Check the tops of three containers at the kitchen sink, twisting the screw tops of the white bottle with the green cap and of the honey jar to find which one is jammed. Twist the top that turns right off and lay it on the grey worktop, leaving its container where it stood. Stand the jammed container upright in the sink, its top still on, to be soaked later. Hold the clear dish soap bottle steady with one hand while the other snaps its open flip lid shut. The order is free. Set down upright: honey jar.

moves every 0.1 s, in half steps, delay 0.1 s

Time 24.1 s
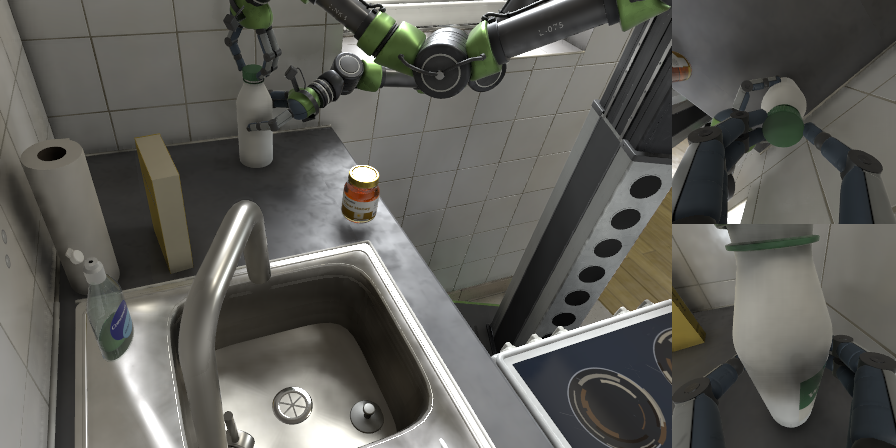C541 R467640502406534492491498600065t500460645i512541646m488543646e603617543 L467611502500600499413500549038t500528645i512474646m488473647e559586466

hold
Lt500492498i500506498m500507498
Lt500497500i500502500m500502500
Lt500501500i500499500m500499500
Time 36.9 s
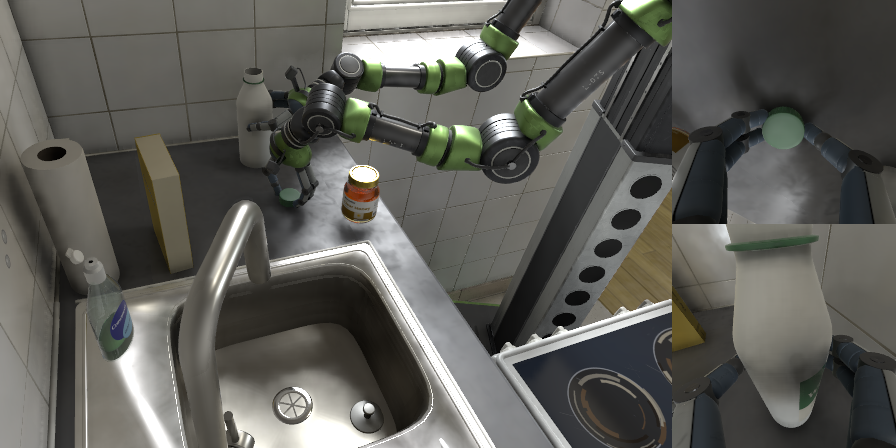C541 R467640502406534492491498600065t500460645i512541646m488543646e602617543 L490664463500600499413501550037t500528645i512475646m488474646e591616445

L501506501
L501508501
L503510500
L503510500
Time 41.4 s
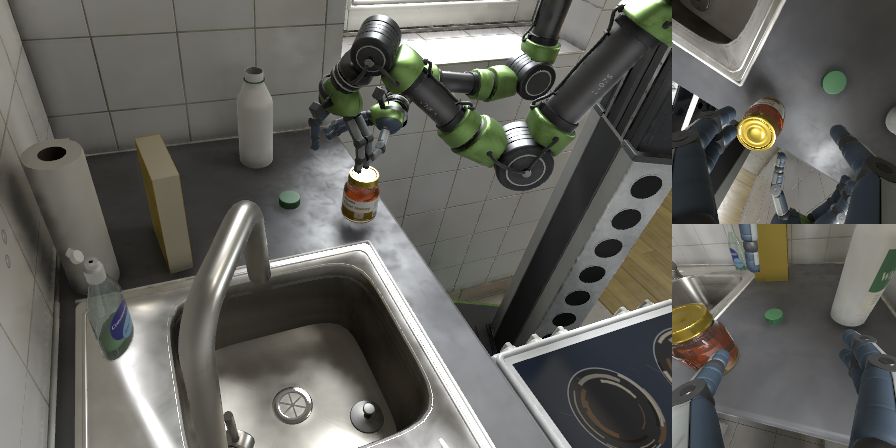C541 R526650488428544446440499580123t500429646i512570647m488570646e640625551 L516632458504600492426508566104t500561645i512440647m488440647e602620443

R573520432503460494500 L558496499512494505500
R557516441503468494500 L548498501512494505500
R542512451503476497500 L540498501509496502500
R527506468501484499500 L526498502
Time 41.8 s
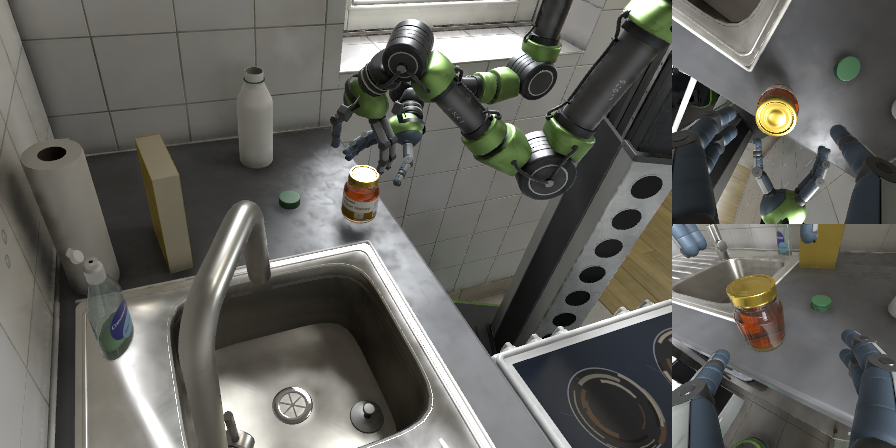C541 R537654477442546433424500565123t500429646i512570647m488570646e639625551 L525631458500600499423501564104t500561645i512440647m488440647e611623442

hold
L506498500501500501500
L503498500
hold
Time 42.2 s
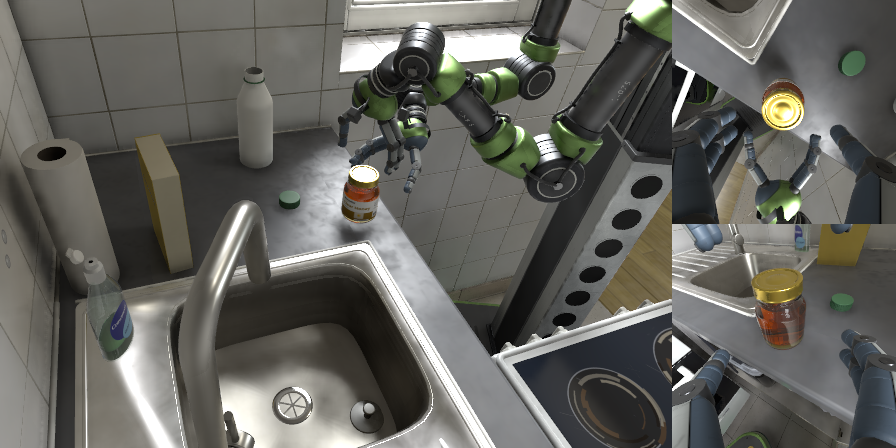C541 R540654474446547430421500561123t500429646i512570647m488570646e638625551 L528631458500600500423500564104t500561645i512440647m488440647e613623442

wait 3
R503500503
hold
hold
R501498501
hold
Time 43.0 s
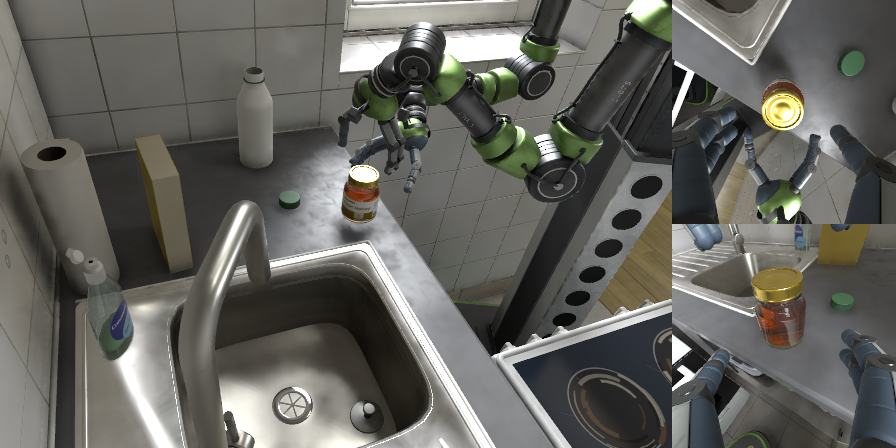C541 R540654474446547430421500561123t500430646i512570647m488570646e638625551 L527631458500600501423499564104t500561645i512440647m488440647e613623442

hold
R489502485t500505500i500495500m500494500 L503516500t500495500i500505500m500505500
R480508468 L503534500
R467514451i500495500m500495500 L504552498499500499500t500495500i500505500m500505500
R458516440t500504500i500496500m500495500 L503556497t500495500i500505500m500505500
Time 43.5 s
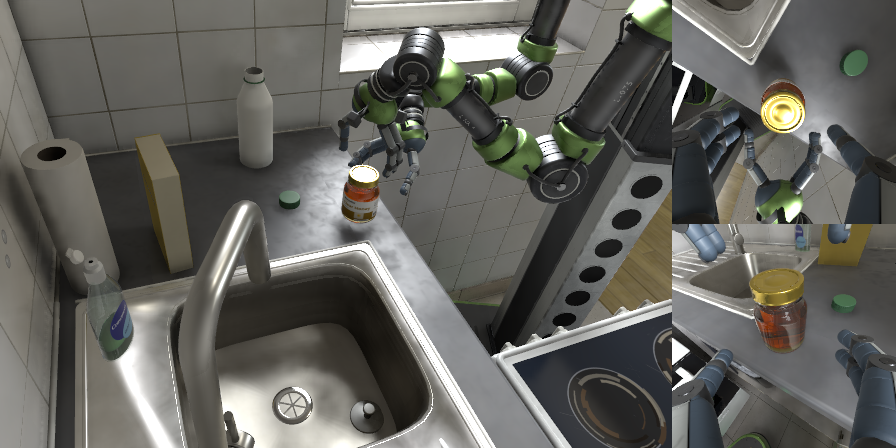C541 R538655471446547430421500561114t500434646i512565647m488564647e636625550 L528634458500600501423499564096t500557645i512444647m488444647e614623442

R456516438t500505500i500496500m500495500 L504550498t500495500i500505500m500505500
R458516440i500496500m500495500 L503540500t500495500i500505500m500505500
R467512451t500504500i500496500m500495500 L503524500500498500500t500495500i500505500m500505500
R476510461t500504500i500496500m500495500 Lt500495500i500505500m500505500
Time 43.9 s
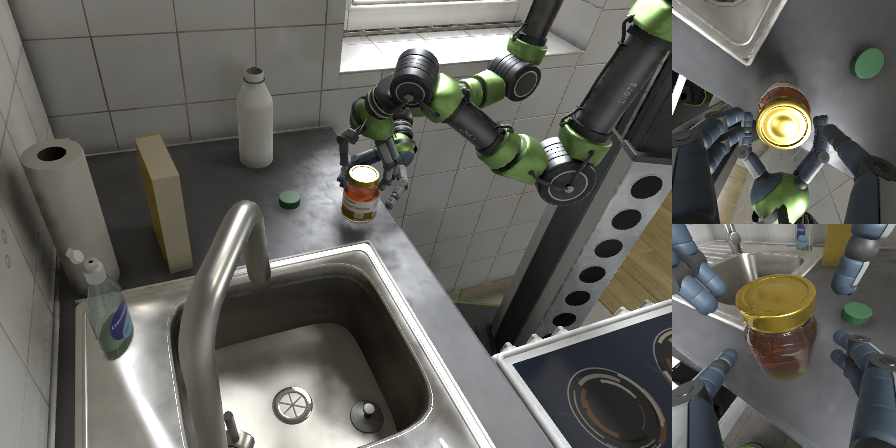C541 R530658461446547430421500561104t500439646i512560647m488559647e627624546 L528642458500600500423500564085t500551645i512449646m488449647e618624442

R485504478t500504500i500495500m500495500 Lt500495500i500505500m500505500
R494502489t500504500i500495500m500495500 Lt500495500i500505500m500505500
Rt500504500i500495500m500495500 L503498503500498500500t500495500i500505500m500505500
R501498499501500501500t500504500i500495500m500495500 Lt500495500i500505500m500505500
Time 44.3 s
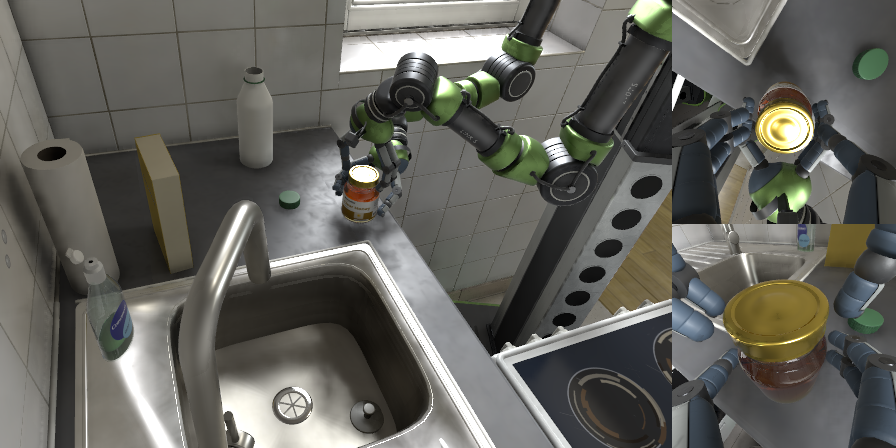C541 R527659457446547430421500561092t500444646i512554647m488552646e622623543 L528643457500600500422500563072t500545645i512456646m488456647e619624441

Rt500504500i500495500m500495500 Lt500495500i500505500m500505500
R501498501t500504500i500495500m500495500 L501500501500498500500t500495500i500505500m500505500
R501500501501498501500t500504500i500495500m500495500 Lt500495500i500505500m500505500
Rt500504500i500495500m500495500 L503500500500498500500t500500501i500505500m500505500
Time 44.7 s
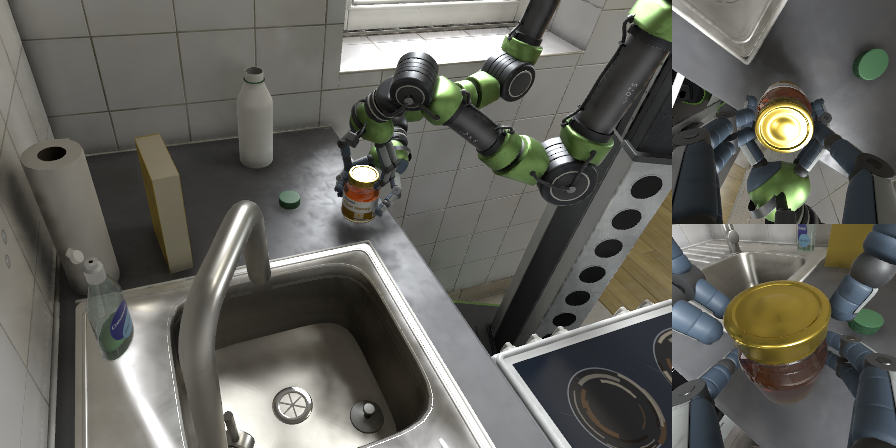C541 R527659457446547430421499561083t500448646i512549647m488547646e622623543 L528643458501600500422500562063t500540645i512461646m488461647e619624442

Rt500504500i500495500m500495500 L503498500t500501500i500505500m500505500
R503498500500500503500t500505500i500495500m500495500 L503498500499498501500t500499500i500501500m500501500
Rt500505500i500495500m500495500 Lt500489498i500506499m500506499
Rt500505500i500495500m500499500 L501498501500498500500t500479496i500512498m500513498
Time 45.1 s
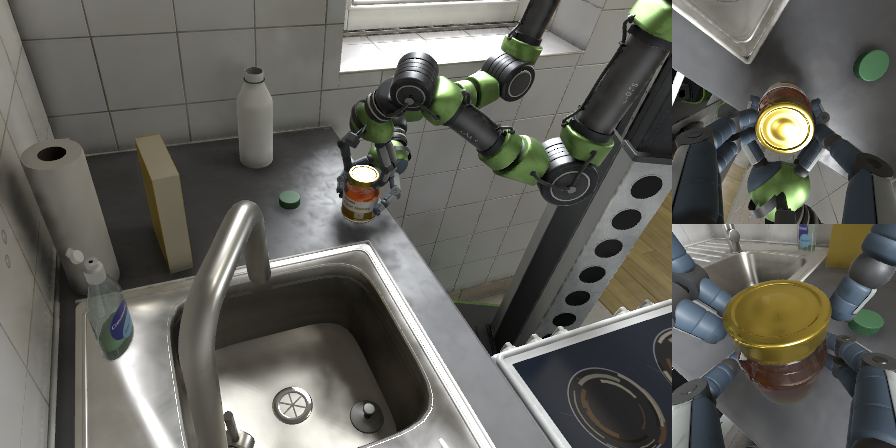C541 R527659457446547430420498560072t500454646i512543647m488543646e621623543 L528643458500600500421500561059t500540645i512464647m488463647e620624442

Rt500505500i500495500 L501498501500498500500t500473493i500518496m500519496
Rt500504500i500497500m500496500 Lt500476494
Rt500513498i500490499m500488499 Lt500475494i500520496m500521496
Rt500523496i500483498m500481498
Rt500525495i500481497m500479497
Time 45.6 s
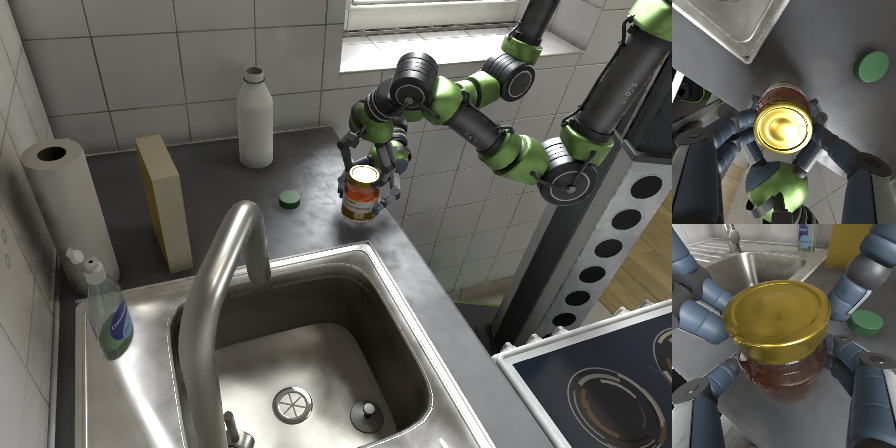C541 R527659457446547430420497560067t500457645i512541647m488542646e622623543 L528643458501600500421501561056t500537645i512464646m488463647e619624442

R503498503t500526495i500479497m500478497
Rm500477496
R503498503500498500500
R502498504
hold
R503498503500500500500
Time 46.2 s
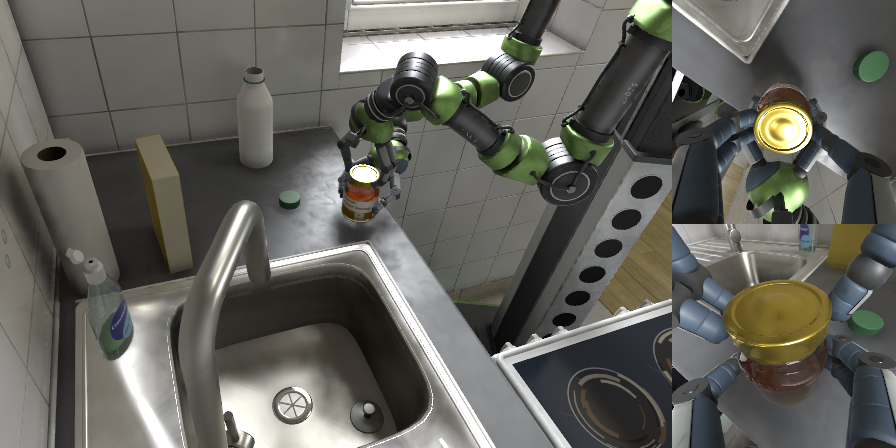C541 R527659458446547430420497560067t500457645i512540647m488541646e621623543 L528643458500600500421500561056t500537645i512464646m488464647e619624442

hold
hold
L503498500500494500500
L503498500500488500500
L503498500500482500500
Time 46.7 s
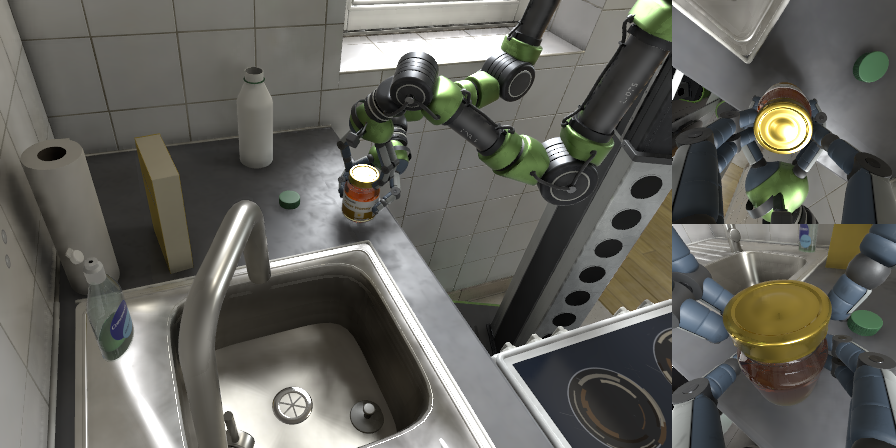C541 R527659458446547430420497560067t500457645i512541647m488541646e621623543 L528643458501600500419501559056t500537645i512464646m488464647e620624442

L501498499499476501500
L501498499499468501500
R503498500500500500500 L503498500500504500500
hold
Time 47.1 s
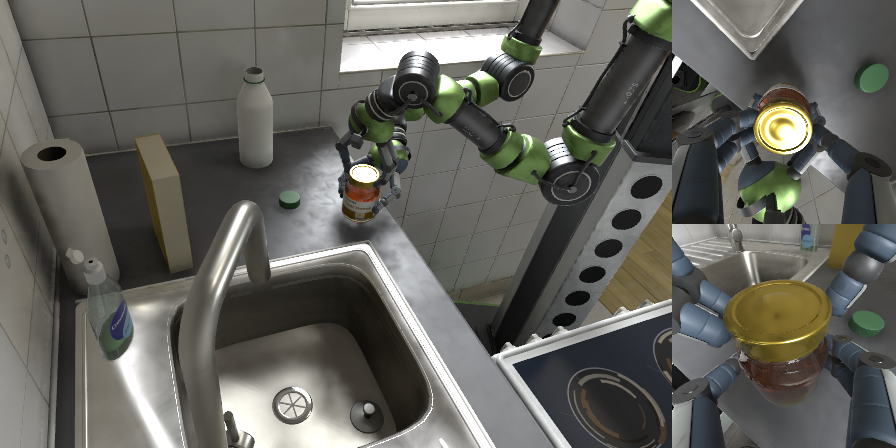C541 R528659458447547429419497559067t500457645i512541647m488541646e621623543 L528643458501600500414501550056t500537645i512464646m488463647e620624442

hold
L501498501
hold
Rt500518497i500486498m500484498
Rt500505500i500496500m500495500
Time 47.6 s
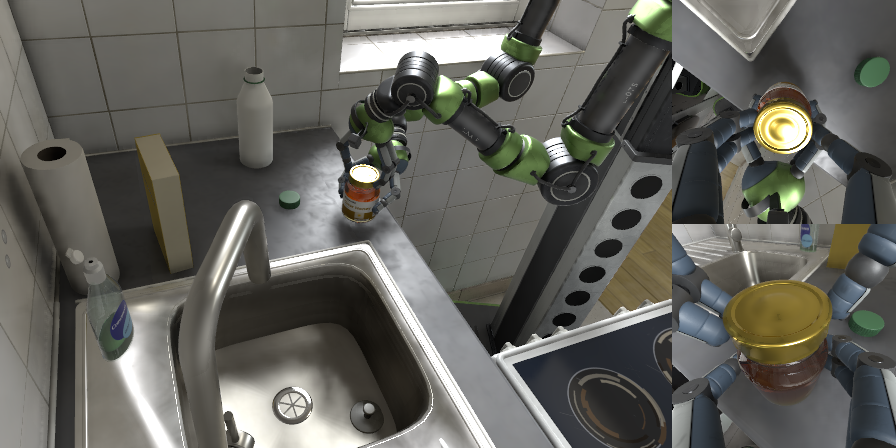C541 R527659457447547430420497559067t500457645i512541647m488541646e621623543 L528643458501600500417501556056t500537645i512464646m488463647e620624442

Rt500499500i500501500m500501500
Rt500498500i500502500m500502500
Rt500497500i500503500m500503500
Rt500496500i500505500m500504500 L503498500
Rt500488500i500514500m500512500
Rt500484500i500517500m500516500
hold
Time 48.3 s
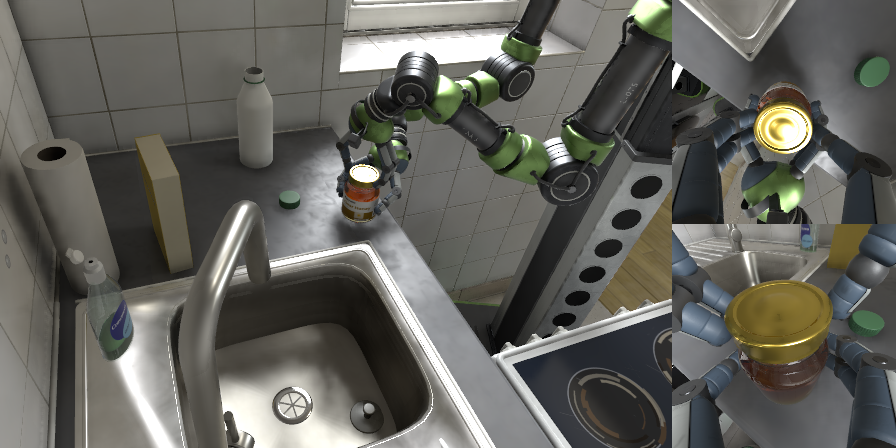C541 R528659457447547430419497559081t500450645i512548647m488548646e621623543 L528643458501600500417501556056t500537645i512464646m488464647e620624442

Rt500493500
Rt500498500
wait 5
R506498505
R518494522
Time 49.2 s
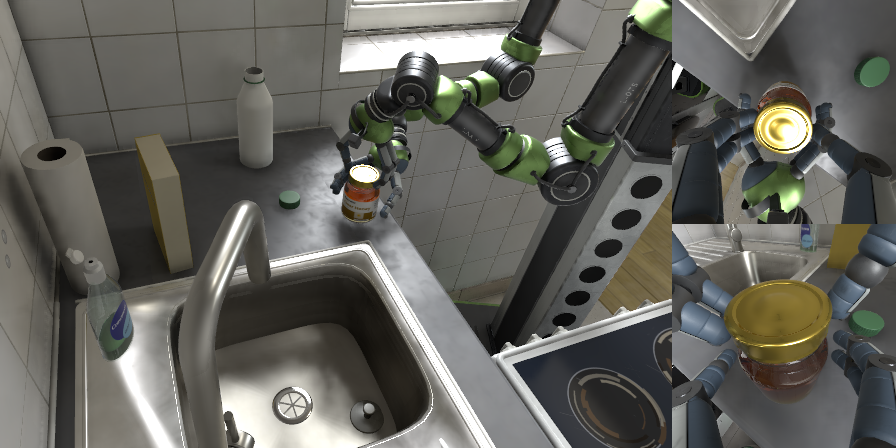C541 R528659457447547430419497559106t500438645i512561647m488561646e621623543 L528643458501600500417501556056t500537645i512464646m488464647e620624442

R532488542 L503494500
R551482568 L504478501
R562470586499502499500 L501460499
R557448592500510492500 L494438486
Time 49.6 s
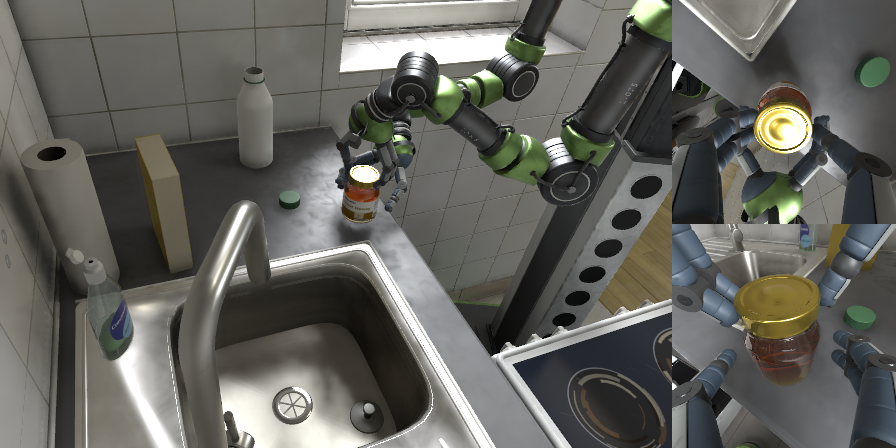C541 R533657465447547430419497559106t500438645i512561647m488561646e630624548 L528642458501600500417501556056t500537645i512464646m488463647e619624442

R539426585499518483500 L486432468
R506408562499524475500 L473442440
R479398538499530469500 L459464417
R458392519500532467500 L452484402
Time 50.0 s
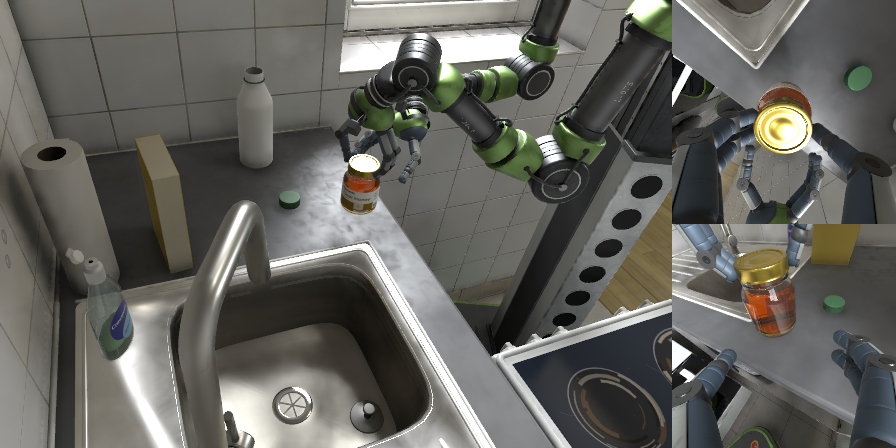C541 R538648477445551434424503565106t500438645i512561647m488561646e638625551 L526634454501600500417500556056t500537645i512464646m488463647e613623441

R450392511498534466500 L450494395
R448390509498534466500 L451496393
R450390511498534466500 L453496395
R450388511498534466500 L453496397
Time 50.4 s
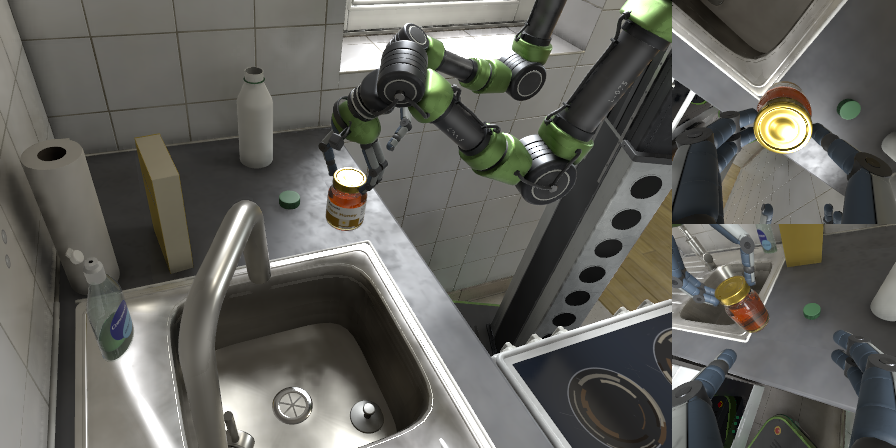C541 R529629480445563445442518579106t500438645i512561647m488561646e627624548 L516633435501600500417501556056t500537645i512464646m488463647e603620436

R450388511498536466500 L453496397
R448390509498536463500 L451496396500500503500
R448390509498534463500 L451496396
R448390509498534463500 L451496396
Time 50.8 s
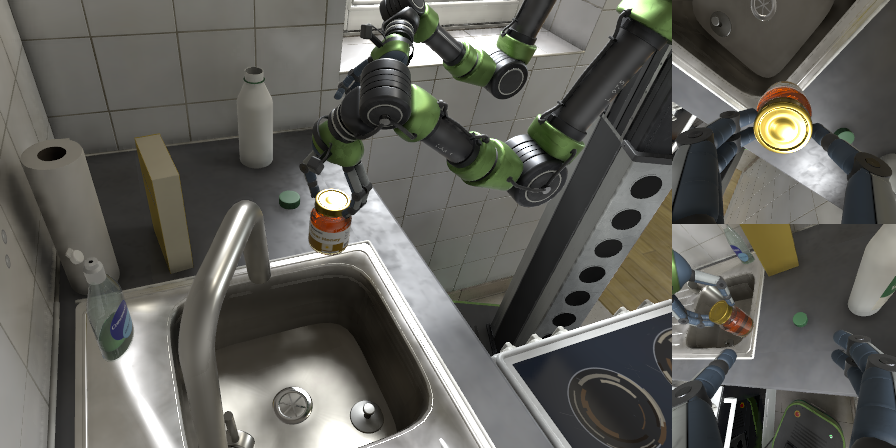C541 R520611481449573455463528588106t500438645i512561647m488561646e611620543 L508633418501600501417500556056t500537645i512464646m488463647e595617429

R450390511498534466500 L451496399
R450392511498534466500 L455494404
R451394512500534467500 L461494413
R457404512500530470500 L467494426
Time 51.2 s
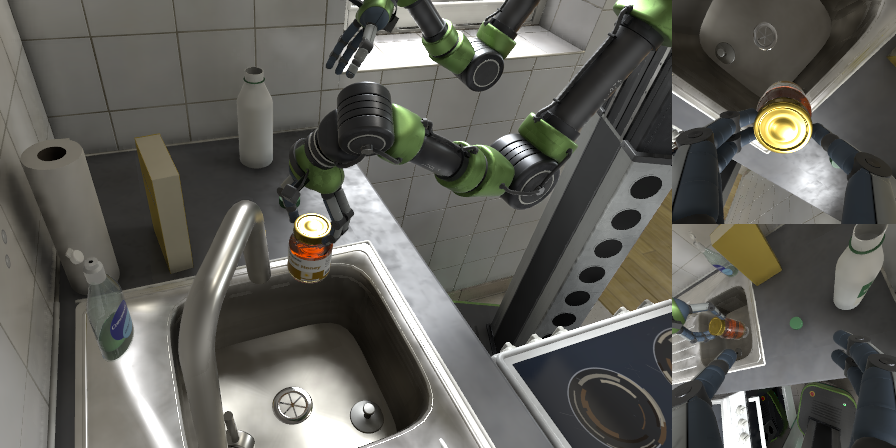C541 R511594483457582463486534593106t500438645i512561647m488561646e592612537 L500633401500600501417500556056t500537645i512464646m488463647e587611421

R462416512499526475500 L473494438
R472432510498522479500 L478492450
R479448508498516485500 L484492464
R489466506500510492500 L492492479
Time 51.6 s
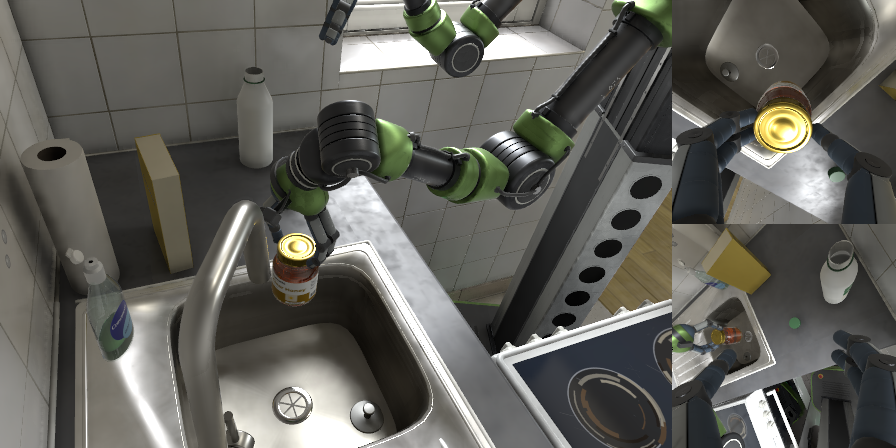C541 R505583484464588469503535594106t500438645i512561647m488561646e582604535 L495634391500600501417500556056t500537645i512464646m488463647e583608417

hold
hold
hold
hold
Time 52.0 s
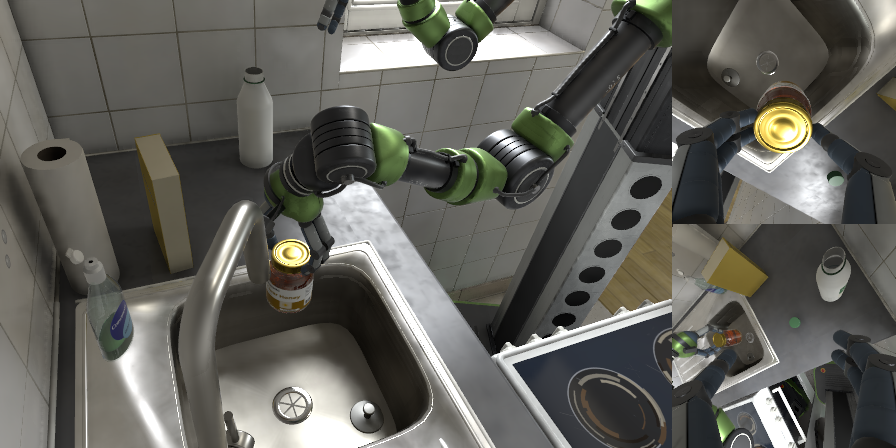C541 R504579485466589470509535593106t500438645i512561647m488561646e578601533 L494633388500600501417500556056t500537645i512464646m488463647e581606415

hold
hold
hold
hold
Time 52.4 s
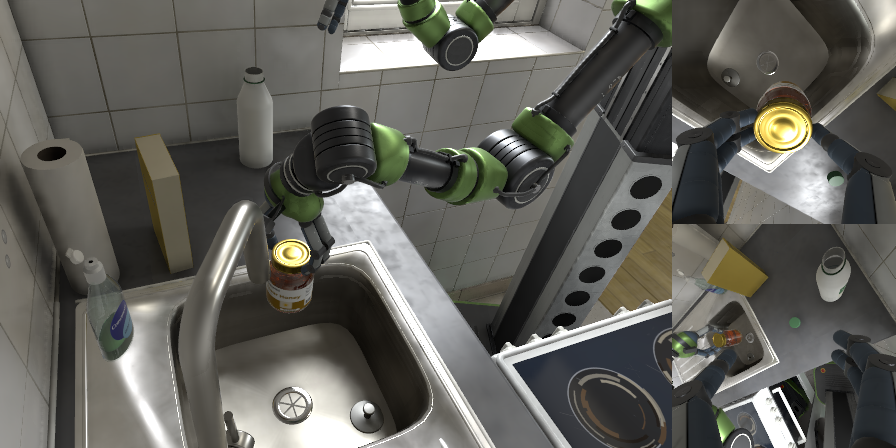C541 R504579485466589470509535593106t500438645i512561647m488561646e578601533 L494633388500600501417500556056t500537645i512464646m488463647e581606415

hold
L503494506
R503506503e497506500 L503502506e497506500
R503518503e497518500 L503512503e496516499
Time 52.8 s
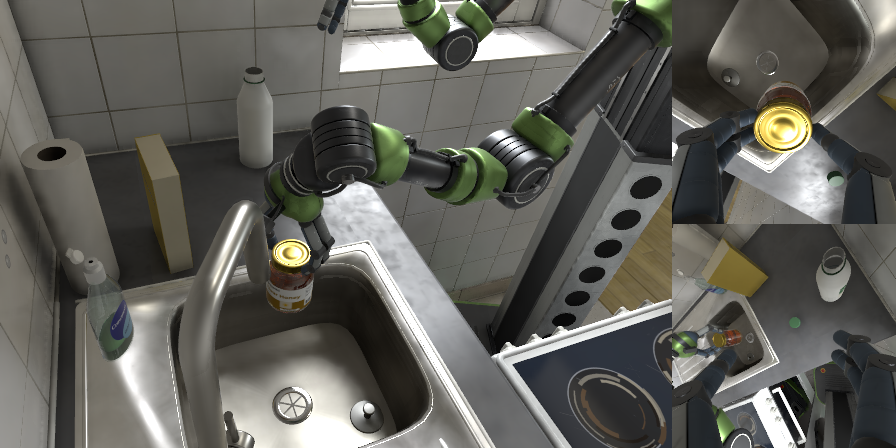C541 R504579484466589470509535593106t500438645i512561647m488561646e578601533 L493634389500600501417500556056t500537645i512464646m488463647e581607416

R503534503e497534500 L503528503e496532499
R503546503e499546501 L503542503e496544499
R503558503e501556501 L503554503e497552500
R504564504e504560501 L503560503e499556501
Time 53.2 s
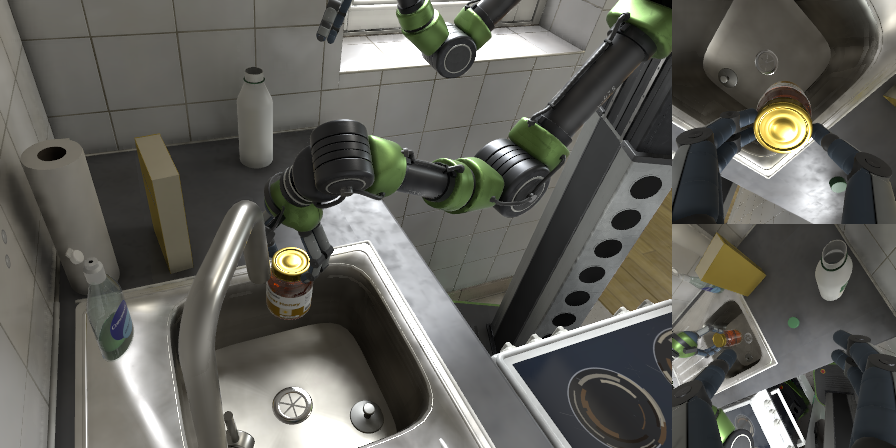C541 R504585484466589470509535593106t500438645i512561647m488561646e578606533 L494639389500600501417500556056t500537645i512464646m488463647e581611416

R504564504e504560501 L503560503e499556501
R504560504e501558501 L503554503e497554500
R504556501e500556500 L503550503e496554499
R504554501e497554500 L503550503e496554499
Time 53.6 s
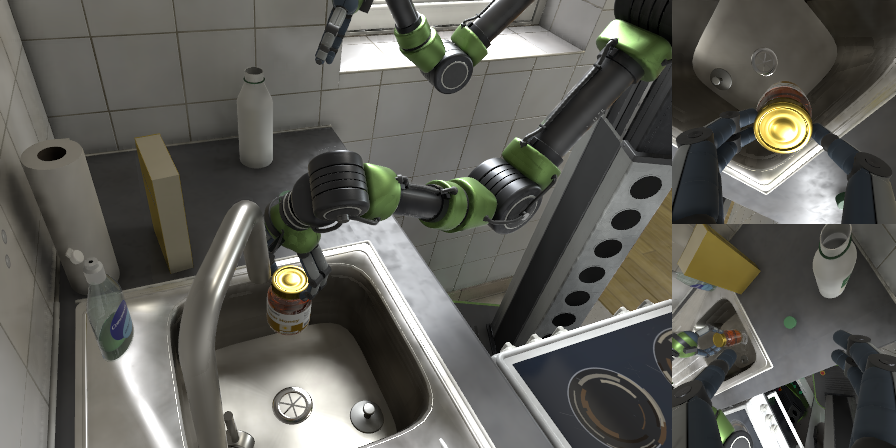C541 R504596485466589470509535593106t500438645i512561647m488561646e579618534 L494651389500600501417500556056t500537645i512464646m488463647e582623416

R504554501e497554500 L503550503e496554499
R503552503e497552500 L504546501e496552499
R503552503e497552500 L504546501e496552499
R504550504e497552500 L503546503e496552499
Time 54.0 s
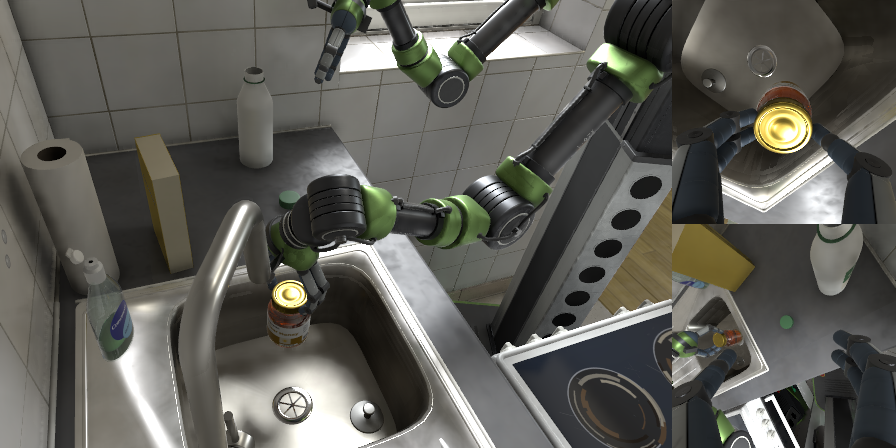C541 R504605484466589470509535593106t500438645i512561647m488561646e579627534 L494660389500600501417500556056t500537645i512464646m488463647e582632416

R504554504e497554500 L503550503e496552499
R503552503e497552500 L503548503e496552499
R503554503e497554500 L501548501e496552499
R503554503e497554500 L501548501e496552499
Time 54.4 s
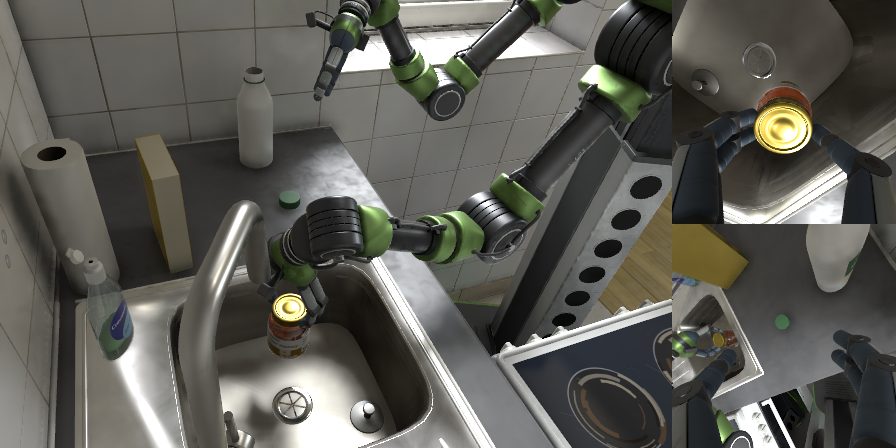C541 R504613485466589470509535593106t500438645i512561647m488561646e579634534 L494668389500600501417500556056t500537645i512464646m488463647e582639416

R503552503e497554500 L501548501e496552499
R503546503e493550499 L503542503e496552499
R503534503e490542499 L503530503e494544497
L503514503e494530497
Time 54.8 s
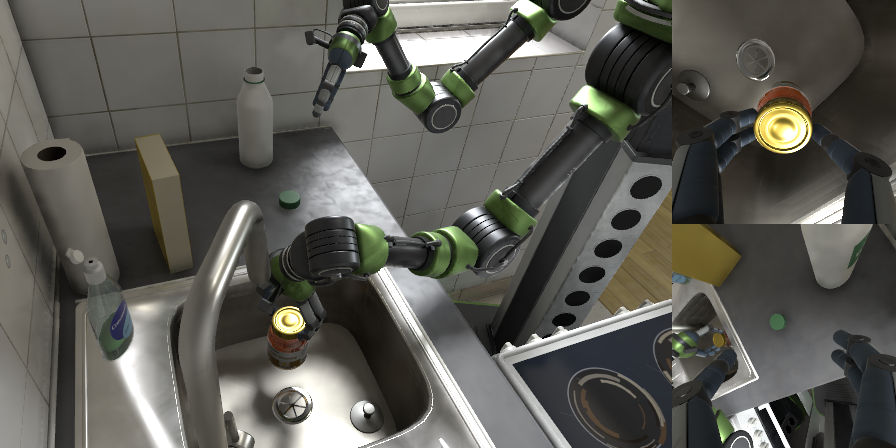C541 R504623484466589470509535593106t500438645i512561647m488561646e578644534 L494677389500600501417500556056t500537645i512464646m488463647e582650416

Le496512499
hold
hold
Lt500476495i500521495m500521495
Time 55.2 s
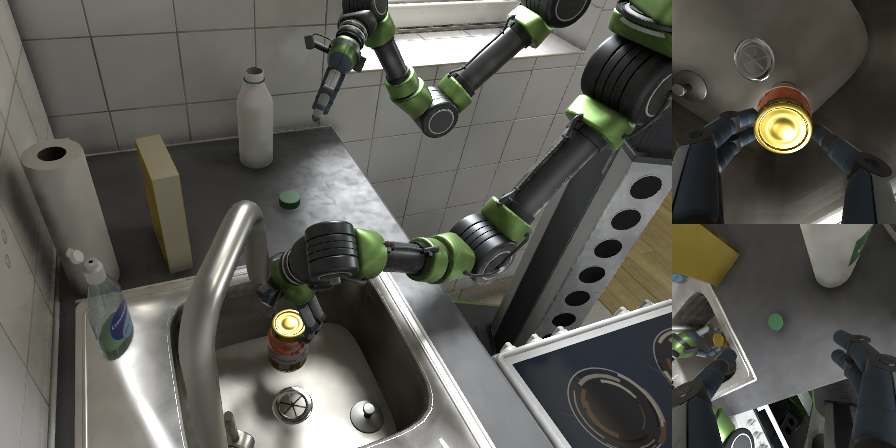C541 R504623485466589470509535593106t500438645i512561647m488561646e578646533 L494678389500600501417500556056t500537645i512464646m488463647e581651416

hold
hold
L501496501
L503500503
L503502503
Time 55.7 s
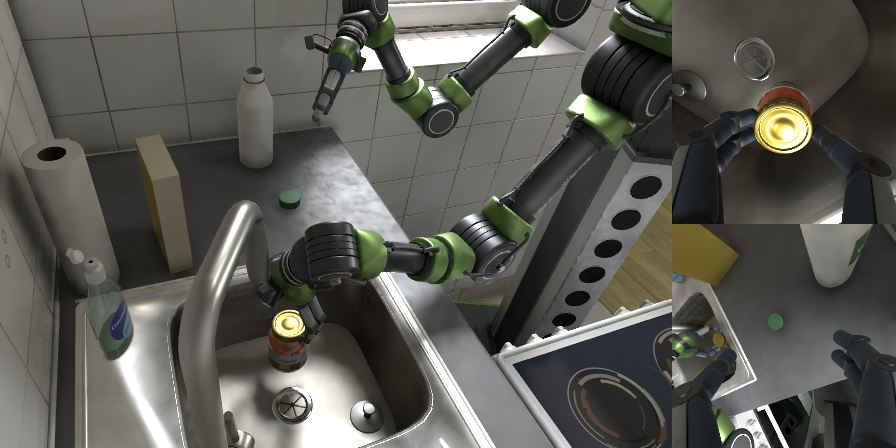C541 R504623484466589470509535593106t500438645i512561647m488561646e578646533 L493678389500600501417500556056t500537645i512464646m488464646e581651416

L503504503
L503506503
L503506503
L503506503
